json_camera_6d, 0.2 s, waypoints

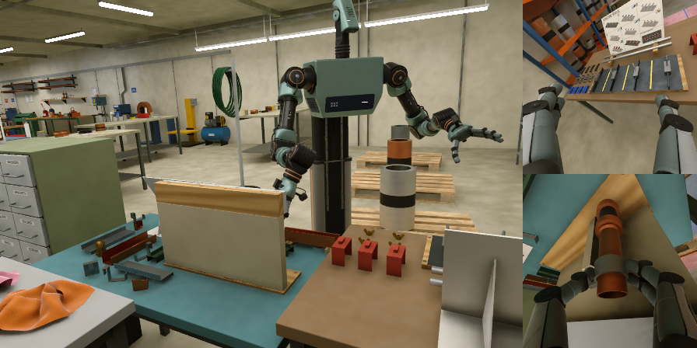R 29 151 1149, -45 89 0, 36 18 -91, 40, tips 0 -28 145, 12 27 146, -12 30 146. L 763 -90 1241, 7 59 -81, -80 51 30, 126, tips 0 75 145, 12 -74 147, -12 -74 147. Base. Camera 614, -6 -97 -23
{"right": {"position": [0.029, 0.151, 1.149], "rotation": [0.814, 0.413, 0.408, 0.364, 0.185, -0.913], "gripper": 0.040, "thumb": [0.000, -0.028, 0.145], "index": [0.012, 0.027, 0.146], "middle": [-0.012, 0.030, 0.146]}, "left": {"position": [0.763, -0.090, 1.241], "rotation": [-0.591, -0.626, -0.508, -0.803, 0.512, 0.305], "gripper": 0.126, "thumb": [0.000, 0.075, 0.145], "index": [0.012, -0.074, 0.147], "middle": [-0.012, -0.074, 0.147]}, "base": [0.000, 0.000, 0.000]}

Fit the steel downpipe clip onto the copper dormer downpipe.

{"right": {"position": [0.029, 0.159, 1.151], "rotation": [0.817, 0.416, 0.398, 0.354, 0.183, -0.917], "gripper": 0.026, "thumb": [0.000, -0.003, 0.136], "index": [0.012, 0.009, 0.140], "middle": [-0.012, 0.008, 0.140]}, "left": {"position": [0.763, -0.090, 1.241], "rotation": [-0.592, -0.626, -0.508, -0.803, 0.512, 0.305], "gripper": 0.126, "thumb": [0.000, 0.075, 0.145], "index": [0.012, -0.074, 0.147], "middle": [-0.012, -0.074, 0.147]}, "base": [0.000, 0.000, 0.000]}
